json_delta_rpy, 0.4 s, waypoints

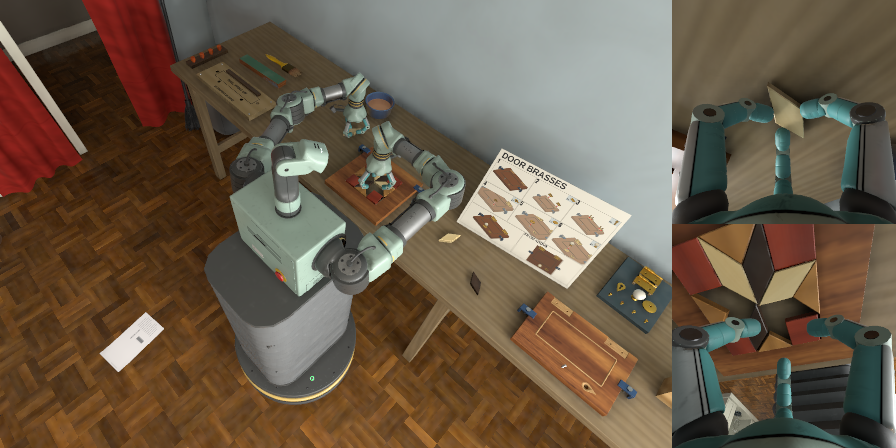R 457 41 887, 0 2 -100, -70 -72 -1, 57, tips 0 -37 139, 31 18 138, -31 18 138. L 636 323 829, 0 0 -100, 32 95 0, 30, tips 0 28 133, 17 -11 133, -17 -11 132. Base. Camera -337 -496 1995, 42 38 -83, 71 -70 4

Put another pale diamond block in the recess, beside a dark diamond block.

{"right": {"position": {"x": 7.7, "y": -41.5, "z": -0.7}, "rotation": {"roll": -0.2, "pitch": 0.4, "yaw": -20.7}, "grip": 0.41, "thumb": {"thumb_x": 0.0, "thumb_y": -0.6, "thumb_z": 0.5}, "index": {"index_x": 0.1, "index_y": -0.3, "index_z": -0.6}, "middle": {"middle_x": -0.4, "middle_y": 0.2, "middle_z": -0.5}}, "left": {"position": {"x": -6.8, "y": -8.2, "z": 41.2}, "grip": 0.09, "thumb": {"thumb_x": 0.0, "thumb_y": -7.7, "thumb_z": -3.7}, "index": {"index_x": -6.0, "index_y": 6.3, "index_z": -4.4}, "middle": {"middle_x": 6.0, "middle_y": 6.2, "middle_z": -4.9}}, "base": {"forward": 0.0, "left": -0.3, "turn_left": 0.0}}
